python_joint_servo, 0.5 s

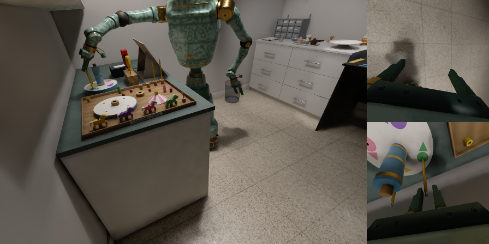R joints 98 42 -112 48 -128 74 -125, 648 -542 967, 26 -47 -84, 87 49 0, 24. L joints -30 34 -61 65 -24 -62 62, -124 393 538, 8 46 -89, 84 45 31, 110. Torso joints 338. Base. Camera 1450 408 1233, -78 -30 -55, -32 94 -6
right.servo_j([1.708, 0.739, -1.961, 0.831, -2.230, 1.298, -2.186])
right.gripper.move(0.024)
left.servo_j([-0.527, 0.590, -1.060, 1.128, -0.425, -1.090, 1.084])
left.gripper.move(0.110)
torso.move(0.338)
base.move(0.000, 0.000, 0.000)

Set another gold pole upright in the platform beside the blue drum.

right.servo_j([1.888, 0.813, -2.006, 1.080, -2.263, 1.485, -2.184])
left.servo_j([-0.527, 0.589, -1.061, 1.127, -0.425, -1.090, 1.085])
